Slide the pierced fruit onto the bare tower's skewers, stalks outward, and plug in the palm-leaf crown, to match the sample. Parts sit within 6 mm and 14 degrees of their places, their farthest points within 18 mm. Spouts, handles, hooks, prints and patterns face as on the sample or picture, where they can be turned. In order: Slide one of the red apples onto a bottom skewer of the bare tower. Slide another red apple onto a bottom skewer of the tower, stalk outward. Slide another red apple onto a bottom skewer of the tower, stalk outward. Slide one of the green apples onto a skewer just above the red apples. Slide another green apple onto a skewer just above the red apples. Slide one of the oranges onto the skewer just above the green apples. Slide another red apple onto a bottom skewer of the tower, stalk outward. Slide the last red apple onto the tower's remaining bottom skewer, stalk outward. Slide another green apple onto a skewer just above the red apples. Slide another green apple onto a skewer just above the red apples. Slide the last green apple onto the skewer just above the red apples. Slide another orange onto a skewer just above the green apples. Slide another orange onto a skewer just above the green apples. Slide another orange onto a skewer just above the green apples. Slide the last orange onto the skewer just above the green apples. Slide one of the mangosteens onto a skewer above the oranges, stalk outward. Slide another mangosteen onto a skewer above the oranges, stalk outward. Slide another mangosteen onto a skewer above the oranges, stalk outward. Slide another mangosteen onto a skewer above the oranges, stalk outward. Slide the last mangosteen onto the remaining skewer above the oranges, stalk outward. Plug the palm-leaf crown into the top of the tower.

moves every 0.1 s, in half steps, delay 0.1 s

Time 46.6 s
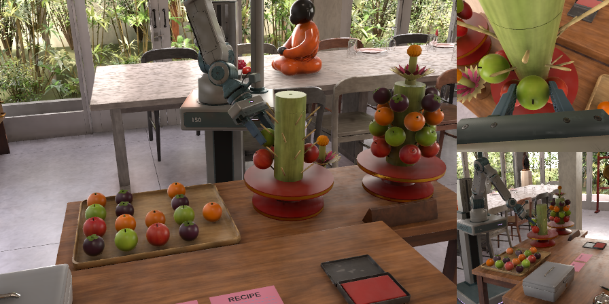C521 R528605533554571454435500424052e470492604

hold
hold
hold
R502500501500500500515
hold
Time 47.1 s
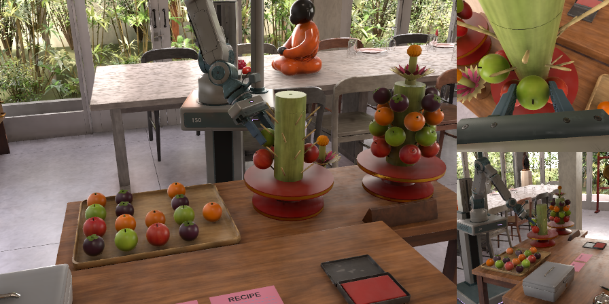C521 R528605533554571454435500424052e471492604

hold
hold
R492492506
R481476516
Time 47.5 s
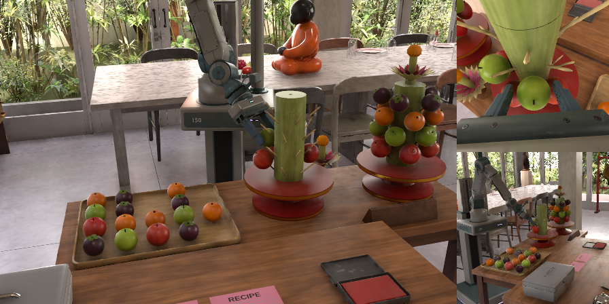C521 R529605533554571454435500424067e472492604

R462470525502502501500
R440478529507504506500
R420502528511508513500
R404528520516514519500
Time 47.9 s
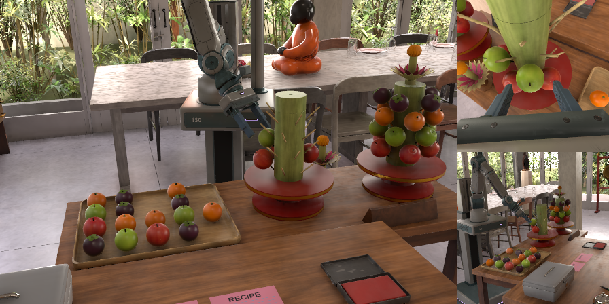C521 R520601538551573455434501425067e469487612

R395546511519516522500
R394554502523516523500
R395556497523516523500
R397556491525516521500
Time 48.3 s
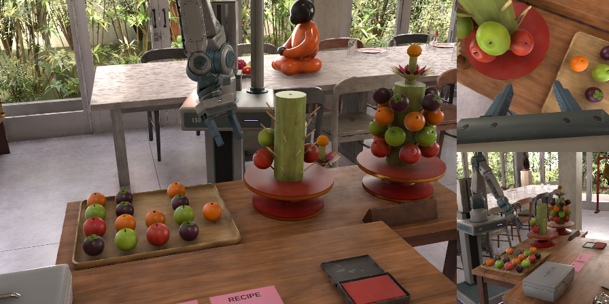C521 R499610540535585461426500433067e470487613

R398554485527514522500
R399548481529512522500
R404544478531510523500
R409540477534510521500
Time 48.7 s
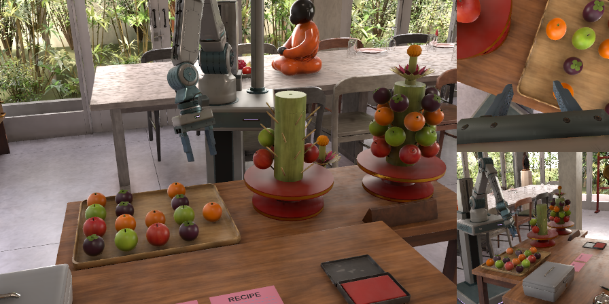C521 R478620536519595476420500440067e479491603

R419536478533510523500e556558430
R432536482531510523500e553562434
R454528487524508519500e540552451
R477516494e521530475
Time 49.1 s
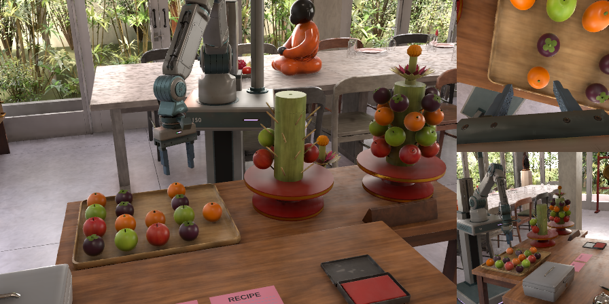C521 R463628532503600497416501445067e489503589

hold
hold
hold
R500500500
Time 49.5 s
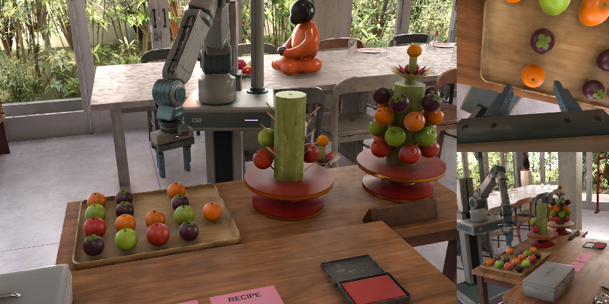C521 R461629532501600500416500446067e492507586

hold
R500514500
R500540500
R498560499500502500500
R499564502
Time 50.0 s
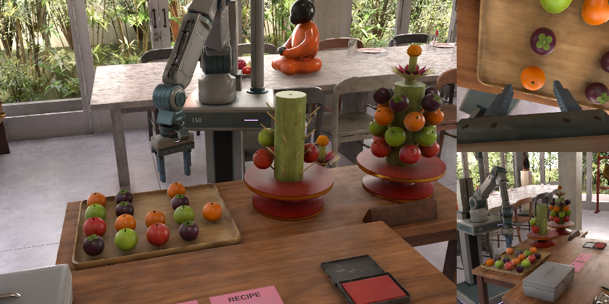C521 R461634532501600500416500446067e491508584

R499556502
R500544500
R500528500
R500512500
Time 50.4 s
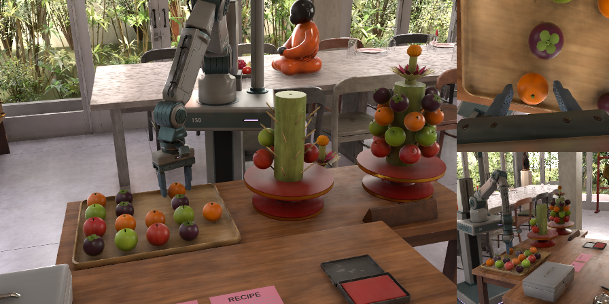C521 R461645532501600500415500447067e489515579

hold
R500500500
hold
R500500500500500500478
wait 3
